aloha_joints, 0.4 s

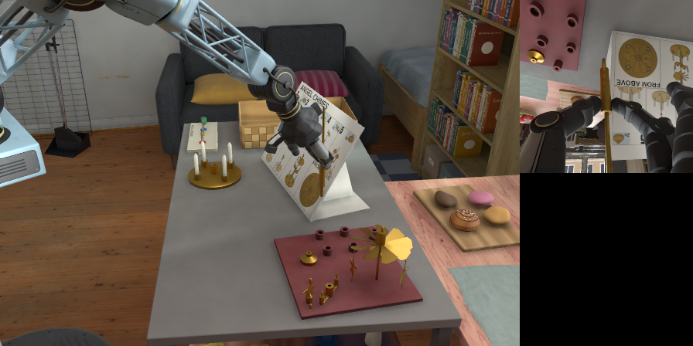R joints 67 52 45 99 -55 18 -71, 766 -425 204, 53 -6 -84, 21 97 7, 10, tips 0 -18 175, 30 95 176, 0 15 177, -30 95 176. Torso joints 587. Camera -63 -1254 798, 53 70 -48, 79 -61 -2
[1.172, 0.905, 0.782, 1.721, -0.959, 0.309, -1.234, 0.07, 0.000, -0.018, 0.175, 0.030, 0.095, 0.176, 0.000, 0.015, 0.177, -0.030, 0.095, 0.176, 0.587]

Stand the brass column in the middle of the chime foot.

[0.959, 0.734, 0.581, 1.890, -1.255, 0.188, -0.633, 0.00, 0.000, 0.002, 0.166, 0.030, 0.095, 0.176, 0.000, -0.013, 0.162, -0.030, 0.094, 0.176, 0.589]
